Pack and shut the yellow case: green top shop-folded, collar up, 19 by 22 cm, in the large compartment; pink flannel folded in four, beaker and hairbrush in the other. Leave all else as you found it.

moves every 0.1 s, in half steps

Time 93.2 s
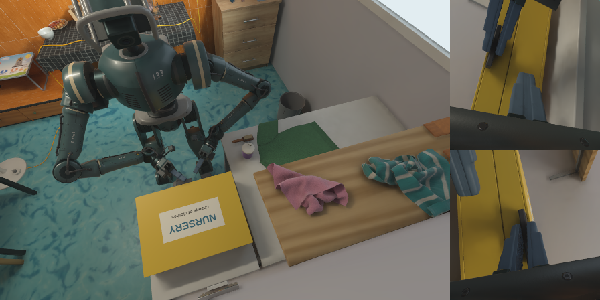C560 R451707332582508444503401489007e347670329 L457719345455525414491594532000e535676436

L476526449
L482516460
L492506485
hold
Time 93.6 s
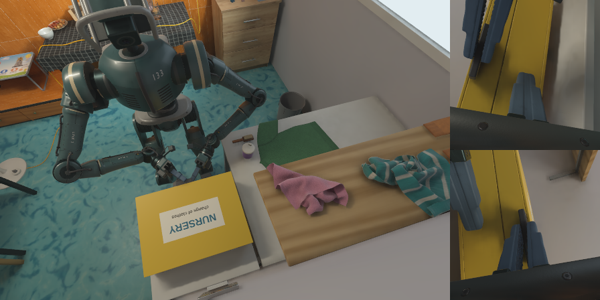C560 R451707332582508444503401489007e347670329 L453723337455525414491594533000e531682430

hold
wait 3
R500496500
hold
hold
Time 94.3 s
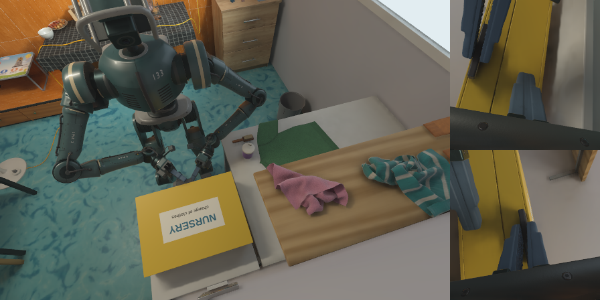C560 R451707332582508444503401489007e346669329 L453723337455525414491594533000e531682430

L497498494
L492498487
L489498483
L489498483
